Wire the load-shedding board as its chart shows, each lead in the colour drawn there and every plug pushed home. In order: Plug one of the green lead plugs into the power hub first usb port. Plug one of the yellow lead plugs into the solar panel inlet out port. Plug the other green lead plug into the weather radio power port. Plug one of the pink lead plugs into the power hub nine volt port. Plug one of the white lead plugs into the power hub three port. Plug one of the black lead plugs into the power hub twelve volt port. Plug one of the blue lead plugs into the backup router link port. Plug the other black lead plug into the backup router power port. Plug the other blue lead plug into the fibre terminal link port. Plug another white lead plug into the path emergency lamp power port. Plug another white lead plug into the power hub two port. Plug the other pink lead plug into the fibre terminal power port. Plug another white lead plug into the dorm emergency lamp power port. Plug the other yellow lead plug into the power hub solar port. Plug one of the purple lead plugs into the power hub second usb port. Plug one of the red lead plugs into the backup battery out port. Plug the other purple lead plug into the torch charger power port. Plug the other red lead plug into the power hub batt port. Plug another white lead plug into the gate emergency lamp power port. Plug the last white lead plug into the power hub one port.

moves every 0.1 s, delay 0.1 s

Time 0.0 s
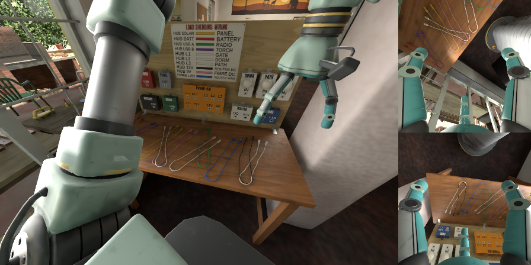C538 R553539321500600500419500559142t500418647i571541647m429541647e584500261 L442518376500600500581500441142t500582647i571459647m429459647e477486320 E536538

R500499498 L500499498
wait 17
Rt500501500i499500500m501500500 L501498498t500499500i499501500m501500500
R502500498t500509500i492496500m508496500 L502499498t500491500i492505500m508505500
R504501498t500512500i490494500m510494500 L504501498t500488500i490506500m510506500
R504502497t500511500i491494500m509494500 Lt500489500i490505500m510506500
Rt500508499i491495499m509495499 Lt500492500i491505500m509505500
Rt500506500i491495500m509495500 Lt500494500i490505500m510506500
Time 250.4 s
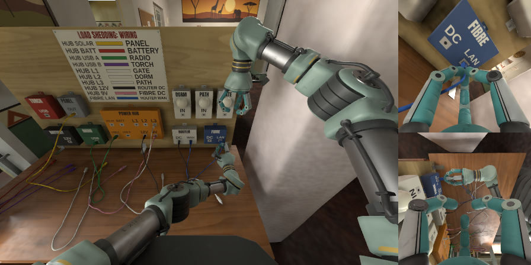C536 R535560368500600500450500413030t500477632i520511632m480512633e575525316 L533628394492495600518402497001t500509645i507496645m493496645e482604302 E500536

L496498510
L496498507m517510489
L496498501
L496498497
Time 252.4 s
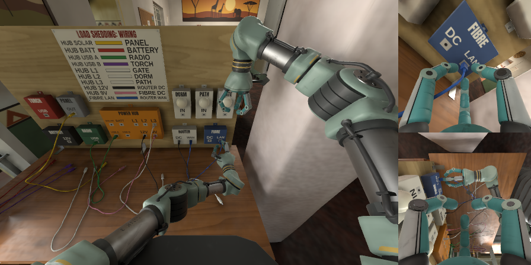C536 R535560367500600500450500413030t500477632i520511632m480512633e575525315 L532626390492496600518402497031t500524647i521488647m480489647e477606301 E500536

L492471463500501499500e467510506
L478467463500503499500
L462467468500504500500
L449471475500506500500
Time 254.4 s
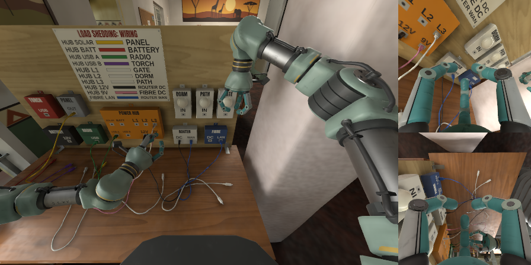C536 R535560367500600500450500413030t500477632i520511632m480512633e576525315 L454588358529499596516401494032t500524647i521488646m479488647e373578280 E500536

L493496497500501500500
hold
hold
hold
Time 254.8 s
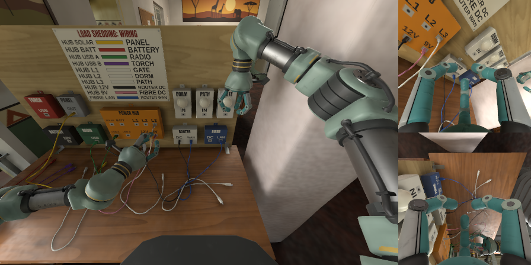C536 R535560367500600500450500413030t500477632i520511632m480512633e576525315 L450587357530499595516401494032t500524647i521488646m479488647e369575275 E500536

hold
L501498499
Rt500498502i502502502m498501502
Rt500485511i513508511m487507511
Rt500468516i531518517m469518516
Rt500450512i544525512m456525512
Rt500460504i539522503m461522503
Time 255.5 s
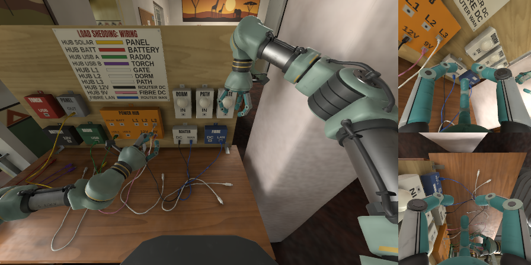C536 R535560367500600500450500413059t500463643i532518643m468519643e576525315 L450587357530499595516401494032t500524647i521488646m479488647e369575275 E500536

Rt500473498
Rt500488498
Rt500494499i503502499
hold
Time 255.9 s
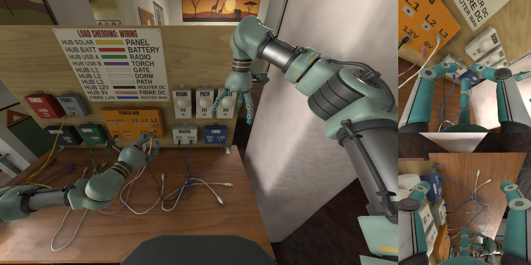C536 R535560367500600500450500413142t500418647i570540646m430541647e576525315 L450587357530499595516401494032t500524647i521488646m479488647e369575275 E500536

Lt500503501i502498501m497498501
Lt500517504i514492504m485491504
Lt500536505i532481505m468481505
Lt500547501i543475501m457475500
Lt500539496i537478496m463479495
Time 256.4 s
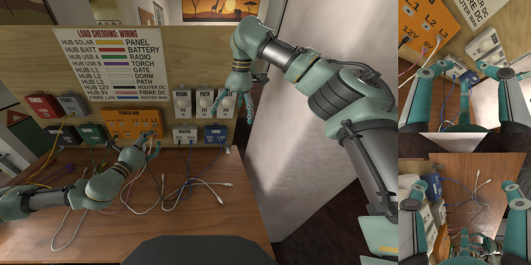C536 R535560367500600500450500413142t500418647i571541646m429541647e576525315 L450587357530499595516401494079t500549652i541476652m459476652e369575275 E500536

Lt500524495
Lt500513496m490494496
Li504498498
hold
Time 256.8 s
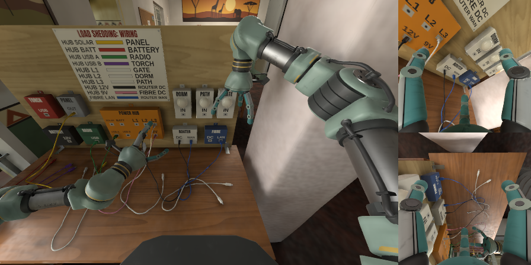C536 R535560367500600500450500413142t500418647i571541646m429541647e576525315 L450587357530499595516401494142t500582647i570459647m430460647e369575275 E500536

Lt500500499
Lt500499500 B500502500
B500509500
B500521500
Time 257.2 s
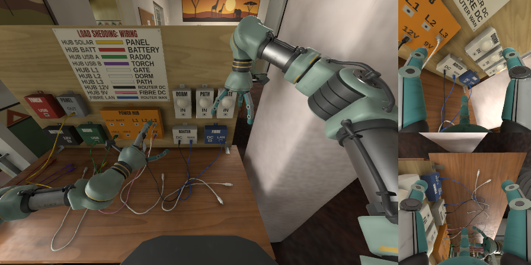C536 R535560367500600500450500413142t500418647i571541646m429541647e574525315 L450587357530499595516401494142t500583646i571459646m429459646e367575275 E500536

B500532500
B499542500
B499550501
B499556501
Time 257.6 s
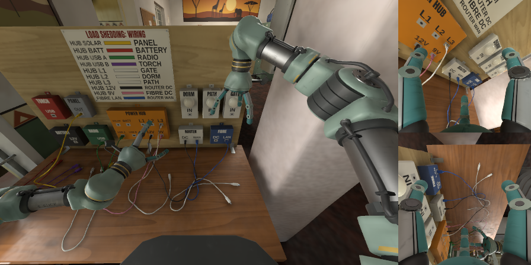C536 R534560367500600500450500413142t500418647i571541646m429541647e571525315 L450587357530500595516401494142t500582646i571459646m429459646e364574275 E500536

B499559501
B499559500
B500557500
B500553501
